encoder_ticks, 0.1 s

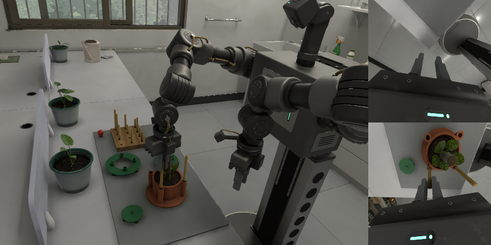R joints 108 -6 -116 73 -68 25 65, 562 4 196, 0 0 -100, -97 -26 0, 12. L joints 123 30 -114 135 -65 16 133, 390 200 247, 0 0 -100, -87 -50 0, 30. Torso joints 703. Base. Camera 814 666 773, -38 -78 -49, -92 39 8
3273,1979,733,2878,1269,2331,2787,12,3448,2387,754,3589,1304,2227,3564,30,703,0,0,2048

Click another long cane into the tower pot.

3272,1979,733,2880,1271,2328,2788,20,3448,2386,754,3590,1304,2226,3564,30,703,0,0,2048
